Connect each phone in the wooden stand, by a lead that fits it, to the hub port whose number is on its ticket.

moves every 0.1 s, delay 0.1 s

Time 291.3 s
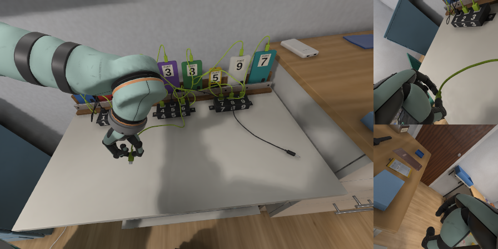C550 R598556277500600500596500473015t514520591i514559592m506536562e614500221 L458578295513597482599486494002t514472590i516452592m506463554e407509293 E516533

L471464524520508499500
L470469527521508500500
L469477532521508501500
L468484536521508501500
L467489538521507501500e472528480
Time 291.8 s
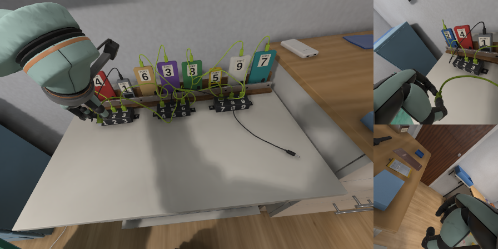C550 R598556277500600500596500473015t514520591i514559592m506536562e614500221 L442561311516597517596489474002t516472590i515452591m506462553e389508275 E516533

L466491538521505502500e476530482
L466491538519497503500
L468491537516489503500
L471492535514487502500
L474493533512487502500
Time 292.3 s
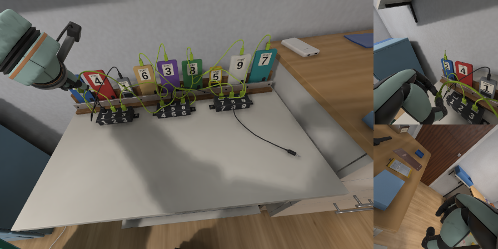C550 R598555277500600500596500473015t514520591i514559592m506536562e614500221 L424556333512587548596501473002t516472590i515452591m506462553e379519267 E516533

L475495534513486501500e510488510
L475499539515484500500e516482515
L480503541516485499500e520484521
L488510540514488499500
L494514533509492499500
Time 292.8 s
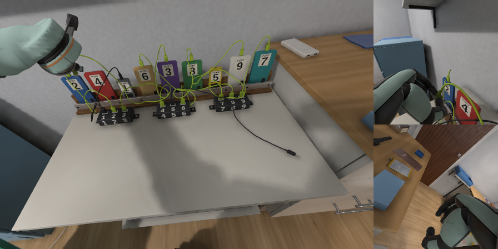C550 R598556277500600500596500473015t514520591i514559592m506536562e614500221 L411555355496572569600504501002t516472590i515452591m506462553e384514273 E516533

L497515522505497500500
L498510512
L499504504501500500500
Lt500485492i503514491m500500499
Lt499490495i502510495
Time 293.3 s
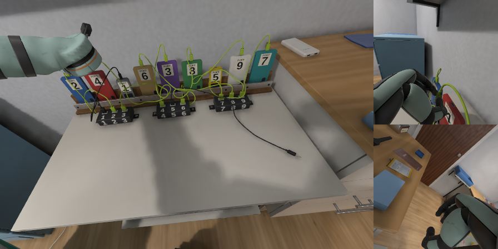C550 R598556277500600500596500473015t514520591i514559592m506536562e614500221 L408561366492566575600503508002t516472590i515452591m506462553e390514281 E516533

Lt499493496i502507496
Li501507496
Lt500493497
hold
hold
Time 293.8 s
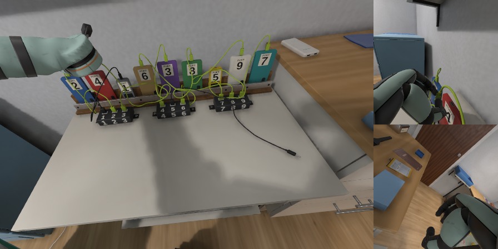C550 R598556277500600500596500473015t514520591i514559592m506536562e614500221 L409561366492566575600503508002t514472590i515452592m506462552e390514281 E516533

L499499509504500500500
L498501519508500500500t501494497i501506496
L498503519509500501500
L499503515508500501500t502493497i502507496e511500511
L500500508t502492497i502508496
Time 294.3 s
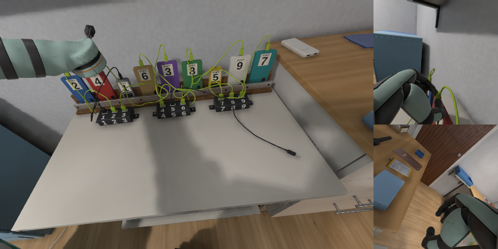C550 R598556277500600500596500473015t514520591i514559592m506536562e614500221 L408562373491559581600503508002t514472590i515452591m506462552e393515284 E516533

L500498501t501494498i501506497
Lt501496499i500504498
hold
hold
L499499499
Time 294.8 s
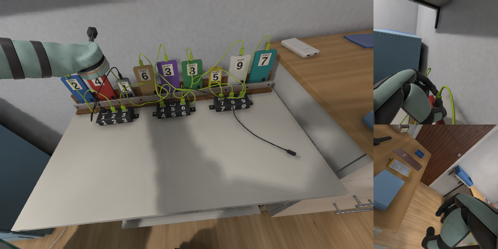C550 R598556277500600500596500473015t514520591i514559592m506536562e614500221 L408563375491556583600503508002t514472590i516452591m506462552e395514286 E516533

L499499499501500500500
L500500499
L500501499
L500502499
L500502499
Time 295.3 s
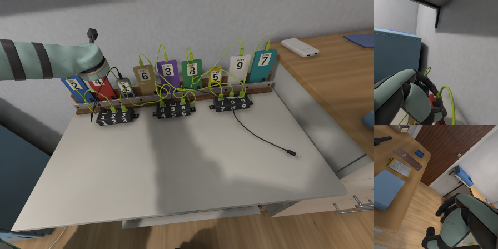C550 R598556277500600500596500473015t514520591i514559592m506536562e614500221 L408564376491555583600503508003t515473590i516452592m506462552e394515286 E516533

L500501499
L500502500t500495498i500505497
Lt501494497i501506496
Lt501493497i501507496
Lt501492496i502509495
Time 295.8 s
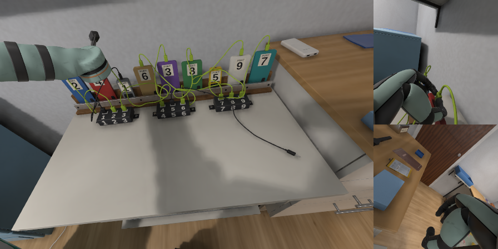C550 R598556277500600500596500473015t514520591i514559592m506536562e614500221 L408565376491555583600503508003t515472590i516452591m506462552e395515287 E516533

Lt500491496
L499500500500500499500t500488495i501512493m500500501
L499503499501500498500t501485492i501515490
L498505499502500497500t501484492
L498506499t501483491i501516489
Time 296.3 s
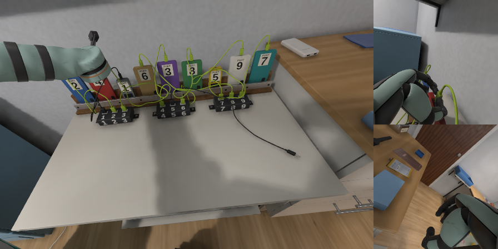C550 R598556277500600500596500473015t514520591i514559592m506536562e613500221 L408565376492555583600502508002t516472590i518452591m506462553e394516287 E516533

L499507500
hold
L498505501
L498505500
L499506500
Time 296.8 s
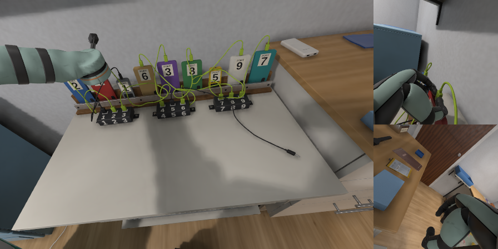C550 R598556277500600500596500473015t514520591i514559592m506536562e613500222 L407567376493553584600500508002t517472590i516452591m506462553e394516287 E516533

L499505501
L499505501
hold
hold
L499501501t500487494i502513493
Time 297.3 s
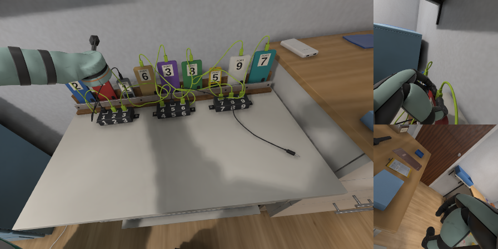C550 R598556277500600500596500473015t514520591i514559592m506536562e613500222 L408567376493553584600500508002t517472590i516452591m506462553e394517288 E516533

L498501501t500495498i501505498e504497502
Lt500501500i501500500
L499501498t500501500i500498500
L500498488499500499500t500502500
L501493475496500499500t500503500i500497500e493492488
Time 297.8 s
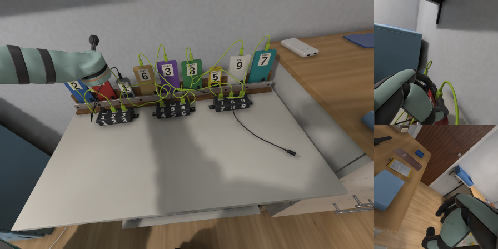C550 R598556277500600500596500473015t514520591i514559592m506536562e613500221 L407568376493554584600500508004t517474590i517451591m506462553e394516287 E516533

L502488462489500499500t499506501i499493500m500500501e486495482
L504486454482500499500t498505500i499492500m500501505e481502479
L508487451478499499500t498503500m500500505e486501483
L514488453476499498500t498501500i499497500m500500505e494497490
L524488458475500498500m500500505e505490500
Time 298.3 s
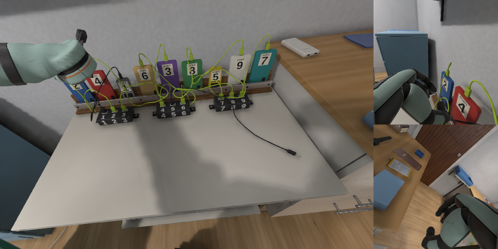C550 R598555277500600500596500473015t514520591i514559592m506536562e614500221 L410563355494572569600500509014t515480590i515443591m506463557e386515276 E516533

L532489461475500498500
L537490464476500498500
L538490465476500498500
L538490466476500498500
L537490468477500498500
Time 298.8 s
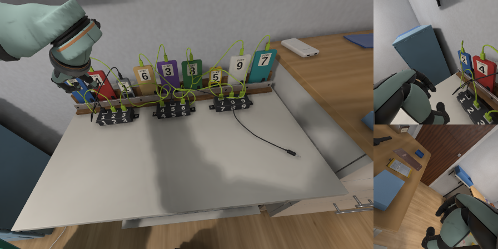C550 R598556277500600500596500473015t514520591i514559592m506536562e614500221 L427559333497595531600500509015t514480590i514442591m506463562e393506278 E516533

L531491472480500498500
L525493478484500498500
L514496487490500499500
L504498495
hold
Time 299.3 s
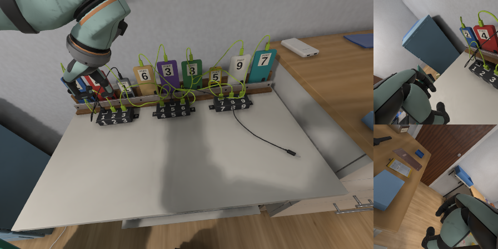C550 R598556277500600500596500473015t514520591i514559592m506536562e613500221 L442556320500600500600500508015t514480590i514442591m506463562e404499283 E516533

hold
B500500504
B500500516
B500500533
B500500548
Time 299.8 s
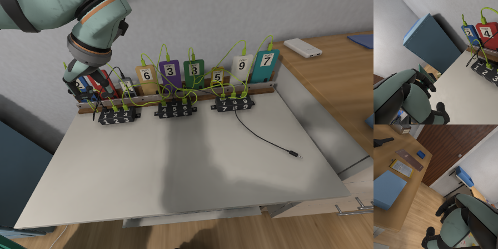C550 R598556277500600500596500473015t514520591i514559592m506536562e613500221 L442556319500600499600500508015t514480590i514442591m506463562e404499283 E516533

B500500558
B500500563
B500500564
B500500560
B500500550
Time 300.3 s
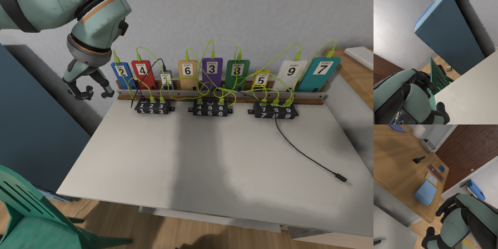C550 R598556277500600500596500473015t514520591i514559592m506536562e614500221 L442556319500600499600500508015t514480590i514442591m506463562e404499283 E516533

B500500536
B500500519
hold
hold
hold
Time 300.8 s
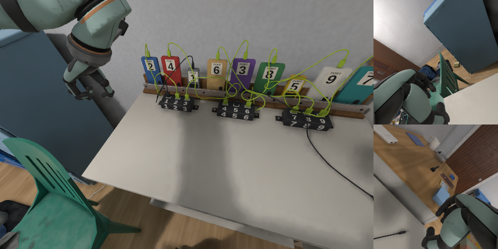C550 R598556277500600500596500473015t514520591i514559592m506536562e614500221 L442556319500600499600500508015t514480590i514442591m506463562e404499283 E516533

hold
hold
E497500
E480500
E456500
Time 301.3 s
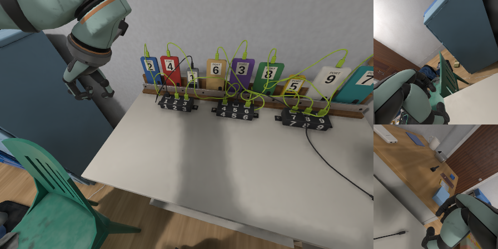C550 R598556277500600500596500473015t514520591i514559592m506536562e614500221 L442556319500600499600500509015t514480590i514442591m506463562e404499283 E516533

E439500
E442500
E462500
hold
hold
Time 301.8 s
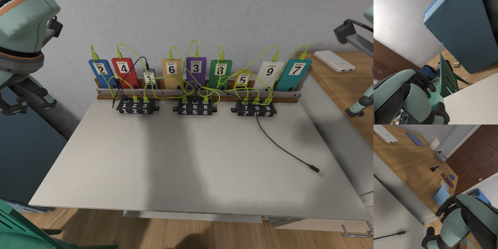C551 R583556299500600500600500497015t514520591i514559592m506536562e611500249 L421556302500600499595500532015t514480590i514442591m506463562e393499258 E501533

hold
hold
hold
hold
R502511499497493498500t500504500i500496500
R503524498495486495500t500503499i501497499m500500499
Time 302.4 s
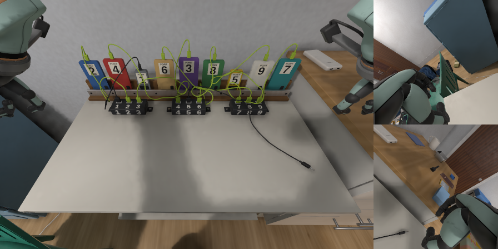C551 R581556301500600499600500501015t514520591i514559592m506536562e611500251 L419556301500600499594500534015t514480590i514442591m506463562e393499256 E500533

R504532498493482494500t500502500i500498500m499500500
R505536498491479494500t500501499i500498499
R505538498490478495500t500505498i501494498m500500498
R505538498490479495500t500499500i500499500m501500500
R505538498489479496500t500502499i500497499m500500499
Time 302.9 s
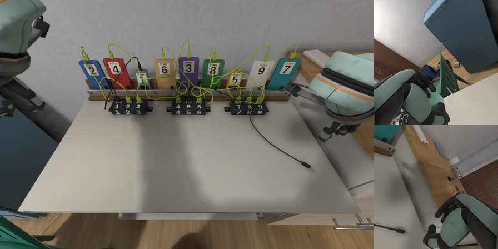C551 R584576300514598485592492538007t514525589i515553590m505536561e611505256 L419556301500600499594500534015t514480590i514442591m506463562e393499256 E500533

R505538498489479497500t500499501i499502501m500500501
R505535498489480497500
R505531497490483498500
R506525497493488499500
R507519497496493500500
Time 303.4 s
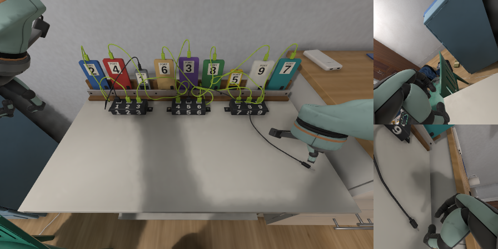C551 R588596299528592473572498569009t514524590i515555591m505536562e611511263 L419556301500600499594500534015t514480590i514442591m506463562e393499255 E500533

R504510498498497500500
hold
hold
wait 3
R499498499
hold
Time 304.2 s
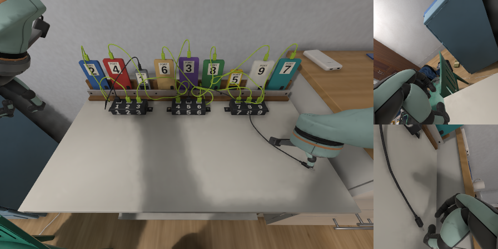C551 R589600299529591471569500572009t514524590i515555591m505536562e611514264 L419556301500600499594500534015t514480590i514442591m506463562e393499255 E500533

hold
hold
R501509500
R501520500
R501520500
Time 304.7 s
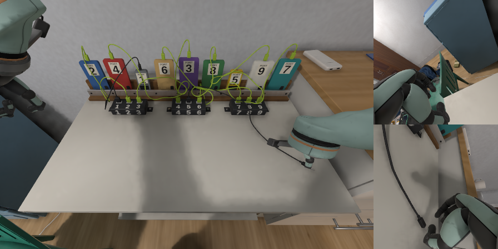C551 R589603299529591471569500572009t514524590i515555591m505536562e611515266 L419556301500600499594500534015t514480590i514442591m506463562e393499256 E500533

R500515500501500501500
R500508499
hold
hold
hold
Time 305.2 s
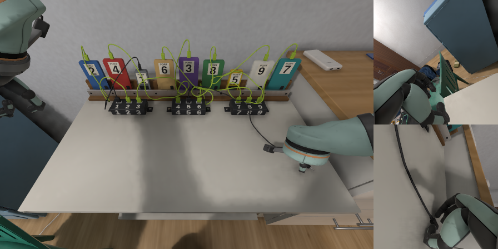C551 R589609299529592472570500572009t514524590i515555591m505536562e610519269 L419556301500600499594500534015t514480590i514442591m506463562e393499255 E500533

Rt500502500i500498500
Rt500505500i500495500
hold
Ri500495500
Ri500495500
Ri500495500
Rt500498500i500499500
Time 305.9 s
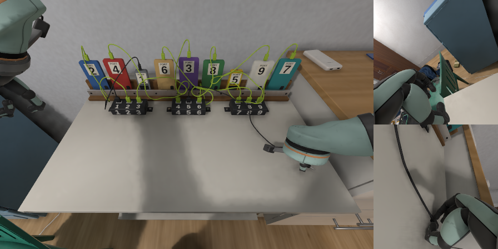C551 R589609299529592472570500572001t514529590i515549592m505536562e610519269 L419556301500600499594500534015t514480590i514442591m506463562e393499255 E500533

Rt501505497i501495497m500500499
Rt502512493i502490493m500500498
Rt502516491i503486491m500500497
R500496499t501511495i501490494m500500497
R500486499502501501500t502513494i501488493m500500497
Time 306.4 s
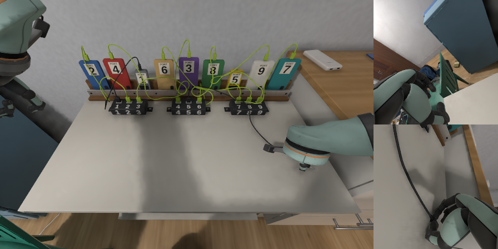C551 R589609299529592472570500572000t515530589i517547591m505536560e610519269 L419556301500600499594500534015t514480590i514442591m506463562e393499256 E500533

R499473500505502502500t501509496i500491495m500500497
R493464507511504506500t501507497i500493496
R487459515517505510500t502509496i502491495m500500497
R483459519520507511500t502510495i502489494
R481460522521508512500t502512493i502488492m500500498
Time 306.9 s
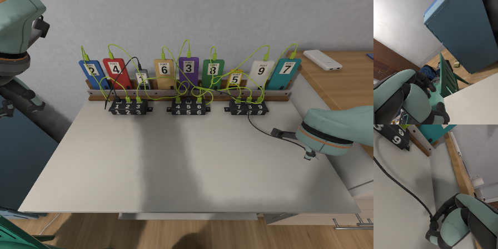C551 R586595304519597486573495568000t514530590i515547592m505536556e615514260 L419556301500600499594500534015t514480590i514442591m506463562e393499256 E500533

R479461524520507513500t502514492i502487491m500501498
R479462524520507513500t502515491i501486490
R479463524520507514500t503516490i502485489m500501499
R478466526519506515500
R477474530519506516500
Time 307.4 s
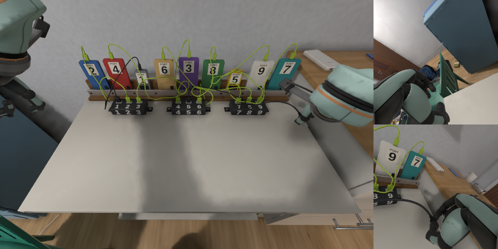C551 R573574318495597523584492554000t514530590i516547592m505537553e616511256 L419556301500600499594500534015t514480590i514442591m506463562e393499256 E500533

R475481535520507516500
R473487537519510511500
R471491538518512507500
R470492538519514504500e455495540
R470493539519516502500e443491539
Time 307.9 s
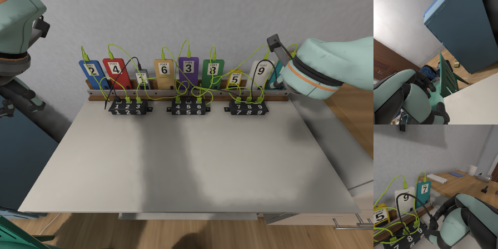C551 R560564337480582554592497539000t516530590i516547591m505538553e606510268 L419556301500600499594500534015t514480590i514442591m506463562e392499256 E500533

R474496540520517502500e437491534
R479502541521517502500e435500531
R487508540519514502500e446511526
R495513535516510502500e462520521
R500515525510505502500e475521516
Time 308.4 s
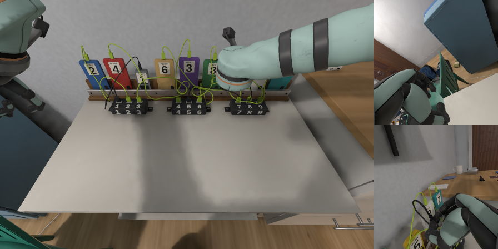C551 R547563363499554584600494505000t516530590i516546591m505538553e575509285 L419556301500600499594500534015t514480590i514442591m506463562e393499255 E500533

R502514515e484515510
R502508507e493510506
hold
Rt500512493i503488492
Rt499508496i502492495m500501499
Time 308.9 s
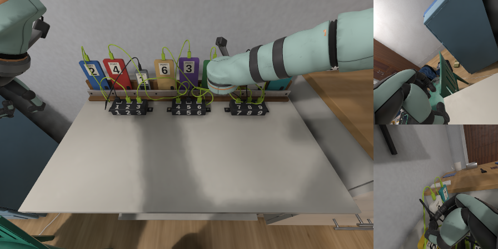C551 R546569371502546589600496500000t516530590i516547591m505538553e568515289 L419556301500600499594500534015t514480590i514442591m506463562e393499255 E500533

Rt499507497i501493496
Ri501493496
Rm500500501
R502498498
hold
